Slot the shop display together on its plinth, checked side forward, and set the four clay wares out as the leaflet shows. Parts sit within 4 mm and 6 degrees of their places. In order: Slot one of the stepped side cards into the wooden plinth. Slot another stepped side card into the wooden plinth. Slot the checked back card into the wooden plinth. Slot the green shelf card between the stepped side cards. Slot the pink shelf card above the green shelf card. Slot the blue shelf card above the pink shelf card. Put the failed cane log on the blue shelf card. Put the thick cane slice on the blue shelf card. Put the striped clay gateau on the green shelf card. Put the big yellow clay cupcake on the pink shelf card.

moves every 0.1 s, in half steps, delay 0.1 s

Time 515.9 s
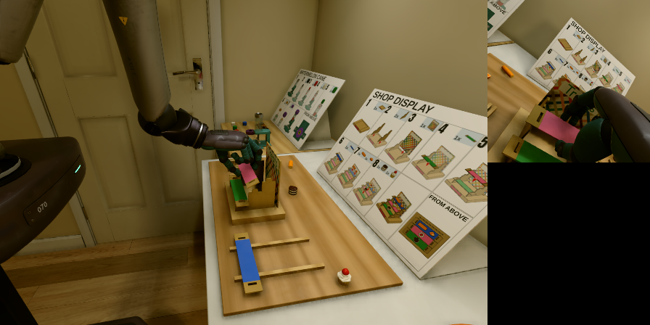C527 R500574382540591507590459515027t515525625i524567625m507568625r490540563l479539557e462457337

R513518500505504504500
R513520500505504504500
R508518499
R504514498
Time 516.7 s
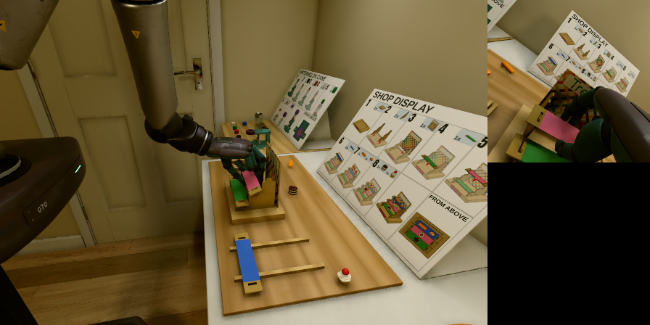C527 R502578383539592508591461512027t515525625i524567625m507568625r490540563l479539557e466462338

hold
Rt501502500i499499500
Rt500499500i500499500m500499500
Rt500498500i500502500m500502500
Rt500496500i500504500m500504500
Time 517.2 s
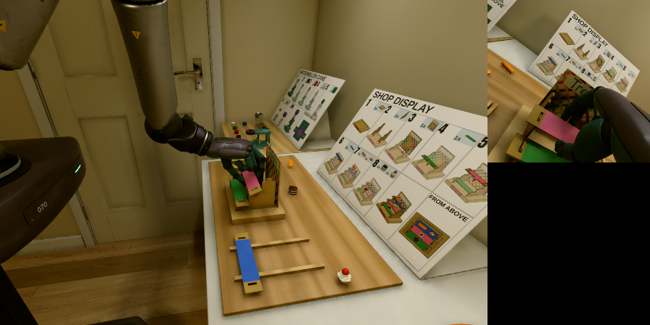C527 R502578383539592508591461512028t515524625i524568626m507568625r490540563l479539557e466462338

hold
Ri500503500m500501500r500500501l500500501
Rr500500502l500500502
hold
Rr500500502l500500502
hold
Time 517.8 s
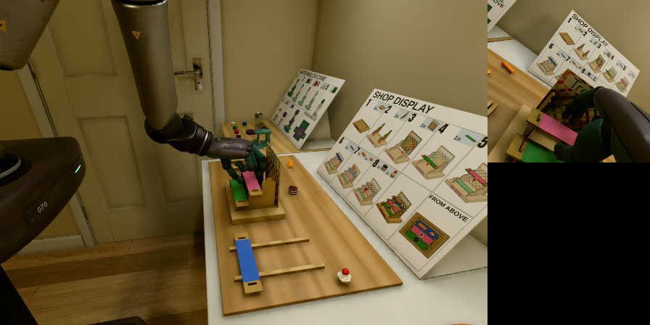C527 R502578383539592508591461512035t515521625i524572626m507571625r490540565l478539559e466462338

Rt500501500
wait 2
R497490498t500499500i500501500m500502501
R491480495
R486464486500500503500m500501500
R481454469499500504500
